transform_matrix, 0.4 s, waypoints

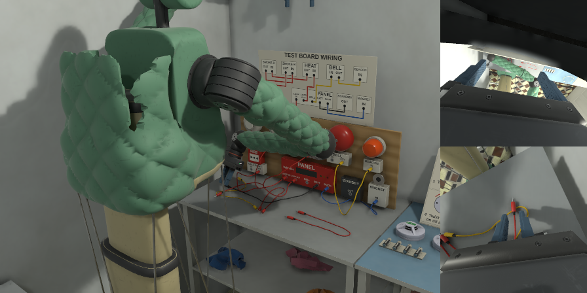R 555 232 61, -52 11 -85, 21 98 0, 24. L 883 38 812, 0 0 -100, 0 -100 0, 110. Camera -861 -1030 921, 70 63 -34, 65 -76 -6
right matrix: -0.827 0.212 -0.521 0.555 0.180 0.977 0.112 0.232 0.533 -0.001 -0.846 0.061; gripper: 0.024
left matrix: 1.000 0.000 -0.002 0.883 0.000 -1.000 0.001 0.038 -0.002 -0.001 -1.000 0.812; gripper: 0.110

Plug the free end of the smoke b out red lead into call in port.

right matrix: -0.866 0.239 -0.440 0.529 0.210 0.971 0.114 0.238 0.455 0.006 -0.891 0.022
left matrix: 1.000 -0.001 -0.002 0.882 -0.001 -1.000 0.001 0.037 -0.002 -0.001 -1.000 0.813
